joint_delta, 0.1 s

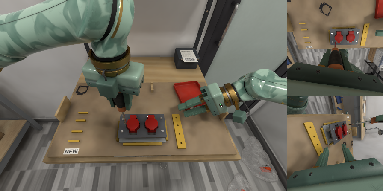R joints 80 67 -89 118 138 -49 38, 401 -141 122, -1 82 -57, -1 57 82, 42. L joints 98 22 -72 120 148 -134 -46, 354 58 227, 1 0 -100, -24 -97 -1, 30. Torso joints 318. Base. Head 0 50. Camera 151 0 499, 64 0 -77, 0 -100 0

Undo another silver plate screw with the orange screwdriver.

R497498499497500501497500 L488520502520501498214470 T502 B500500500
